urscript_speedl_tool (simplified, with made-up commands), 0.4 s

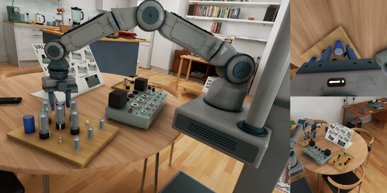R -305 335 664, 0 100 0, 76 0 64, 48. Base. Camera 1128, 5 35 93, 99 -13 0

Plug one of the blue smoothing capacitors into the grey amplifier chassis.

speedl(in_tool([0.001, 0.001, 0.001, 0.01, 0.00, 0.00]), a=5)
rq_move(207)
set_base([0.000, 0.000, 0.000])
